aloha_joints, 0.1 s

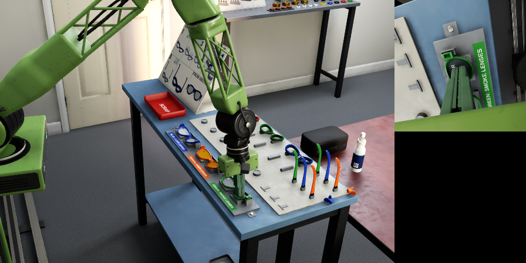R joints 18 46 116 -40 16 100, 749 -263 867, 4 -19 -98, -98 -18 -1, 0. Torso joints 699. Base. Camera 342 -1297 1705, 22 85 -49, 97 -25 1
[0.309, 0.799, 2.031, -0.694, 0.271, 1.748, 0.00, 0.699, 0.000, 0.000, 0.000]

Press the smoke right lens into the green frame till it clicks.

[0.308, 0.787, 2.023, -0.620, 0.291, 1.682, 0.00, 0.699, 0.000, 0.000, 0.000]
